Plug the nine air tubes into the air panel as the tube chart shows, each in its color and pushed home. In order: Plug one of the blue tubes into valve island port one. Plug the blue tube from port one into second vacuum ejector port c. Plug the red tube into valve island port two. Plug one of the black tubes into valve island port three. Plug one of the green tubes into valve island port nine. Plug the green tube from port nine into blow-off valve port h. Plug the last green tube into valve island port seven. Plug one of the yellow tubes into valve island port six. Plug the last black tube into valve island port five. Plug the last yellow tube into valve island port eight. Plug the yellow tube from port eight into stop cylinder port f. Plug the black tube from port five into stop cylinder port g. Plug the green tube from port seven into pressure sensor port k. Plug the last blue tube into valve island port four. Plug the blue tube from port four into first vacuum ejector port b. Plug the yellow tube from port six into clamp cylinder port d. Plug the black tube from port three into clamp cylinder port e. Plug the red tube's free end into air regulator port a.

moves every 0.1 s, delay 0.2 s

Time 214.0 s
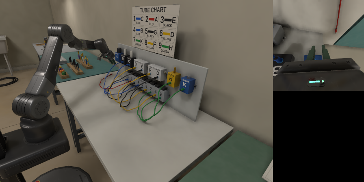C526 R445600591533582548417501555022e389524483

R484534539500497500500
R485533536
R486529532500498500500
R489521525500498500500
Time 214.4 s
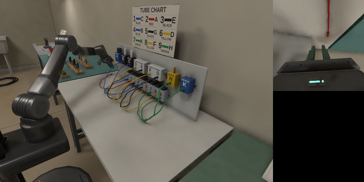C526 R437615609530582549415500552022e388541498

R492514516
R496506507501499500500
R499501502
R500499499
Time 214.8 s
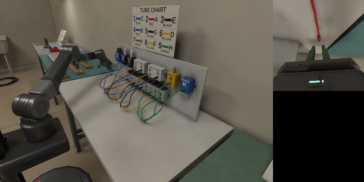C526 R432626621529582549413500550022e386556507

hold
hold
hold
hold
